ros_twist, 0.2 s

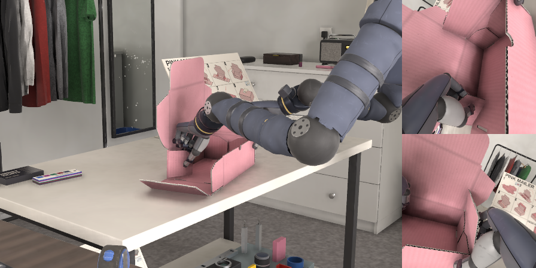R 494 -56 79, 43 19 -88, 89 -27 38, 52, tips 15 1 125, 14 92 126, 6 44 73, -10 41 64, -21 39 58. L 580 133 39, 40 6 -91, -57 80 -20, 0, tips 15 -44 121, 16 -55 124, 6 -46 62, -10 -43 56, -22 -42 51. Base. Camera -44 1423 413, 40 -89 -21, -91 -41 0

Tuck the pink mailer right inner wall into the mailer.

right_twist: {linear: {x: 0.000, y: 0.000, z: 0.000}, angular: {x: 0.00, y: 0.00, z: 0.00}}
right_gripper: {position: 0.032}
right_thumb: {thumb_x: 0.002, thumb_y: 0.022, thumb_z: 0.003}
right_index: {index_x: 0.003, index_y: -0.020, index_z: 0.001}
right_middle: {middle_x: 0.000, middle_y: 0.000, middle_z: -0.006}
right_ring: {ring_x: 0.000, ring_y: 0.000, ring_z: -0.006}
right_little: {little_x: 0.004, little_y: 0.000, little_z: -0.006}
left_twist: {linear: {x: 0.000, y: 0.000, z: 0.000}, angular: {x: 0.00, y: 0.00, z: 0.00}}
left_gripper: {position: 0.000}
left_thumb: {thumb_x: 0.000, thumb_y: 0.000, thumb_z: 0.000}
left_index: {index_x: 0.000, index_y: 0.000, index_z: 0.000}
left_middle: {middle_x: 0.000, middle_y: 0.000, middle_z: 0.000}
left_ring: {ring_x: 0.000, ring_y: 0.000, ring_z: 0.000}
left_little: {little_x: 0.000, little_y: 0.000, little_z: 0.000}
cmd_vel: {linear: {x: 0.000, y: 0.000}, angular: {z: 0.00}}
